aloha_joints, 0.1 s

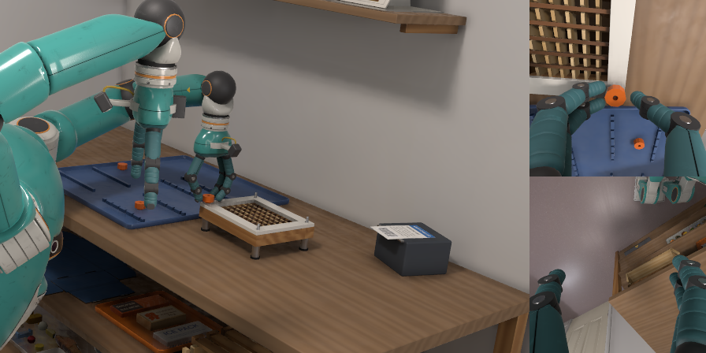R joints 67 143 2 108 -32 108 122, 292 -329 269, 0 0 -100, 0 100 0, 126, tips 0 -75 146, 12 74 147, -12 74 147. L joints 117 81 -58 110 -73 105 -92, 478 240 84, 0 0 -100, -88 -48 0, 30, tips 0 24 145, 12 -23 146, -12 -23 146. Torso joints 307. Base. Camera 177 -1576 637, 22 94 -26, 97 -20 11
[2.041, 1.407, -1.007, 1.915, -1.278, 1.834, -1.599, 0.24, 0.000, 0.024, 0.145, 0.012, -0.023, 0.146, -0.012, -0.023, 0.146, 1.171, 2.487, 0.033, 1.888, -0.551, 1.891, 2.127, 1.00, 0.000, -0.075, 0.146, 0.012, 0.074, 0.147, -0.012, 0.074, 0.147, 0.307, 0.000, 0.000, 0.000]

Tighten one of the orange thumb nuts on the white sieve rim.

[2.067, 1.410, -1.041, 1.912, -1.271, 1.820, -1.140, 0.24, 0.000, 0.024, 0.145, 0.012, -0.022, 0.147, -0.012, -0.023, 0.146, 1.172, 2.487, 0.033, 1.887, -0.551, 1.892, 2.127, 1.00, 0.000, -0.075, 0.146, 0.012, 0.074, 0.147, -0.012, 0.074, 0.147, 0.307, 0.000, 0.000, 0.000]
